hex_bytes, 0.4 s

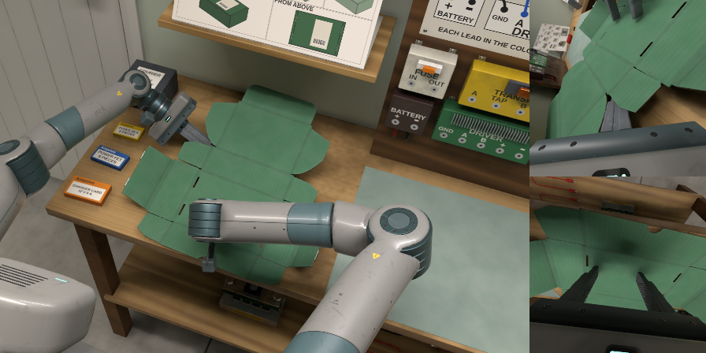R -11 1079 737, 19 82 54, -94 0 33, 85. L -63 1085 948, 78 56 -27, -62 68 -39, 0. Base. Camera 1869, 4 78 63, 100 -5 0

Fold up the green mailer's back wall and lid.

85D80887180080080056A8058007FC800800800FFF800800800
